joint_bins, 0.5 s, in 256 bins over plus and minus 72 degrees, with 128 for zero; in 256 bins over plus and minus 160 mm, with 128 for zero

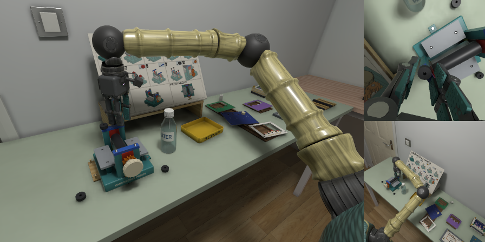R joints 134 43 59 93 -59 -91 -142, 753 -257 153, 0 0 -100, -5 100 0, 32. Torso joints 394. Base. Camera 395 201 458, 25 -83 -49, -95 -32 5

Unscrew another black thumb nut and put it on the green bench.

138 123 112 128 138 137 226 72 129 128 128 128
